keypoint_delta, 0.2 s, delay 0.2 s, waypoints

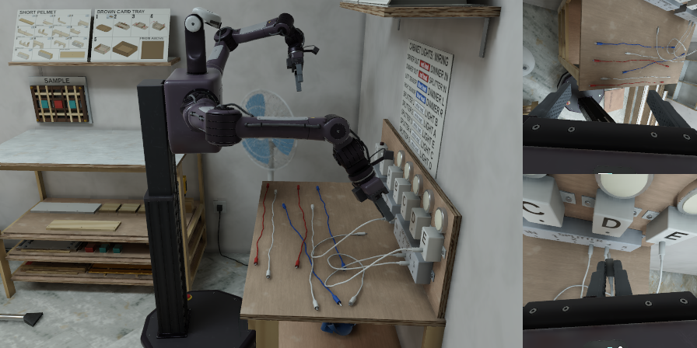R 338 558 1095, 54 83 -14, 12 -23 -97, 11. L 159 347 1910, 9 87 -49, -3 -49 -87, 110. Base. Camera 1622, 0 37 93, 100 1 0

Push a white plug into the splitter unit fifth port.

R511593466503493458493495478 L500501501501499500500499500 B500500500
